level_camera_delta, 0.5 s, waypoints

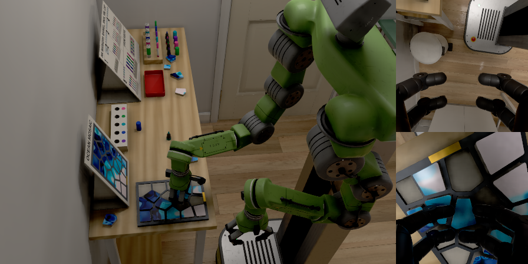R -12 1286 820, 0 100 0, -25 0 -97, 21, tips 19 -16 130, 18 21 131, -18 2 126, -18 -17 130. L 206 1176 599, 0 100 0, 98 0 21, 40, tips 19 28 131, 18 -28 130, -18 -28 131, -18 28 130. Base. Camera 1302, 3 75 66, 100 -4 0

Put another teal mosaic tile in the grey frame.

R500500500500500500513t499491501i500503500m500519504r500495501 L500500500i500500500m500500500r500500500 B500500500
